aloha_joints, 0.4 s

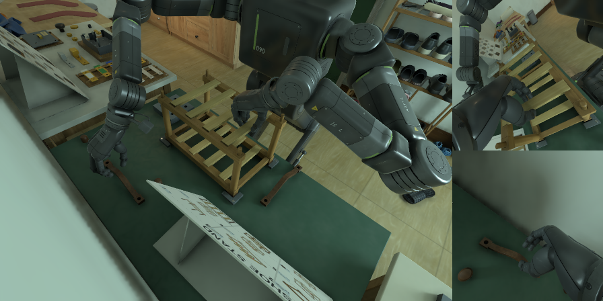R joints 101 22 -122 80 62 -46 77, 622 -108 78, -1 0 -100, 100 1 -1, 29, tips 15 25 124, 24 69 125, 6 68 125, -10 40 66, -21 39 60. L joints 62 52 -48 132 96 -78 -15, 307 110 205, -2 -1 -100, -3 100 0, 22, tips 15 -27 125, 24 -63 126, 6 -64 125, -10 -42 56, -22 -42 51. Torso joints 261. Base. Camera 712 376 635, -51 -42 -75, -69 72 7
[1.081, 0.909, -0.836, 2.309, 1.684, -1.369, -0.254, 0.23, 0.015, -0.027, 0.125, 0.024, -0.063, 0.126, 0.006, -0.064, 0.125, -0.010, -0.042, 0.056, -0.022, -0.042, 0.051, 1.766, 0.383, -2.127, 1.397, 1.082, -0.811, 1.343, 0.30, 0.015, 0.025, 0.124, 0.024, 0.069, 0.125, 0.006, 0.068, 0.125, -0.010, 0.040, 0.066, -0.021, 0.039, 0.060, 0.261, 0.000, 0.000, 0.000]

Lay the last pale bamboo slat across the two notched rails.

[1.080, 0.910, -0.837, 2.308, 1.681, -1.370, -0.254, 0.24, 0.015, -0.026, 0.125, 0.023, -0.065, 0.126, 0.006, -0.065, 0.125, -0.010, -0.042, 0.057, -0.021, -0.042, 0.051, 1.730, 0.378, -2.126, 1.383, 1.049, -0.798, 1.372, 0.30, 0.015, 0.025, 0.124, 0.024, 0.068, 0.125, 0.006, 0.069, 0.125, -0.010, 0.040, 0.066, -0.021, 0.039, 0.060, 0.261, 0.000, 0.000, 0.000]
